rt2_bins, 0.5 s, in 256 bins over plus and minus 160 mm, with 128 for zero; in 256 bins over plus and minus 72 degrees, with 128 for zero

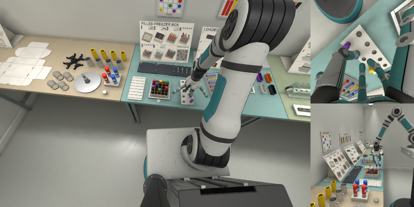R 479 -82 91, 0 1 -100, 99 -17 0, 27, tips 0 -22 147, 112 -36 129, 13 17 147, -12 17 147, -113 -36 129. Base. Camera 5 183 855, 45 -2 -89, -5 -100 0

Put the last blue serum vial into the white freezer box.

0 124 111 115 128 128 128 212 128 128 128 128 128 128 128 128 128 128 128 128 128 128 128 128 128 128
